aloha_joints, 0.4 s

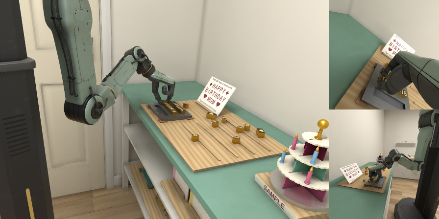R joints -21 0 117 -31 -84 41, 557 80 51, 12 -6 -99, 89 -43 13, 7, tips 20 37 148, 21 73 150, 8 54 76, -13 51 68. Torso joints 635. Base. Camera -246 -674 452, 68 63 -38, 70 -71 6
[-0.371, -0.009, 2.046, -0.544, -1.464, 0.714, 0.06, 0.020, 0.037, 0.148, 0.021, 0.073, 0.150, 0.008, 0.054, 0.076, -0.013, 0.051, 0.068, 0.635, 0.000, 0.000, 0.000]

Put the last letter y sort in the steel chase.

[-0.342, 0.024, 2.030, -0.489, -1.517, 0.678, 0.00, 0.020, 0.047, 0.146, 0.022, 0.062, 0.147, 0.008, 0.054, 0.075, -0.013, 0.051, 0.068, 0.635, 0.000, 0.000, 0.000]
